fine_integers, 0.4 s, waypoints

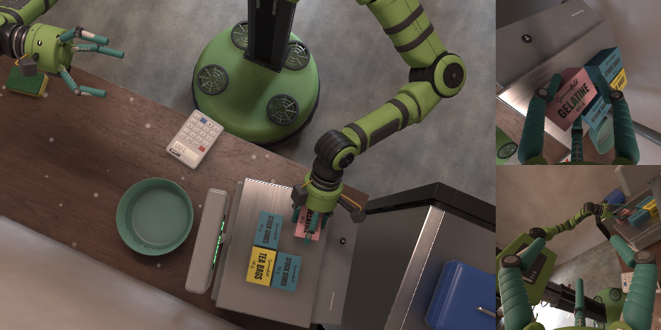R 438 -118 406, -19 98 -7, 97 18 -17, 102. L 550 360 165, 65 13 -75, 73 15 66, 62. Camera 619 239 1153, -15 -7 -99, -41 91 0
43766,-11784,40559,-12059,-12290,-9086,10194,54998,35953,16517,16300,20031,7570,6188

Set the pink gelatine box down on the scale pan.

43748,-11810,40578,-12059,-12294,-9089,10200,54973,35933,14702,16308,20039,7559,6097
